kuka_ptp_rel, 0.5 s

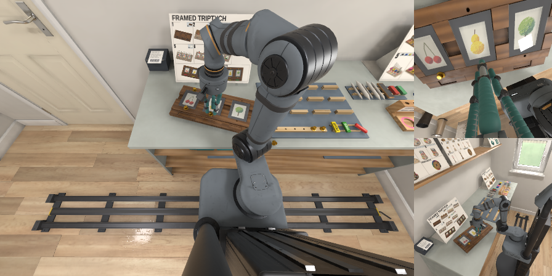R joints -9 -25 -4 117 -22 79 -4, 417 161 60, 0 1 -100, 26 -97 -1, 26. Torso joints 549. Base. Camera 4 171 564, 47 1 -89, 3 -100 0

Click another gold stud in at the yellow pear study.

PTP_REL {A1 14.25, A2 0.10, A3 -3.49, A4 -2.03, A5 -2.80, A6 6.80, A7 -22.91}
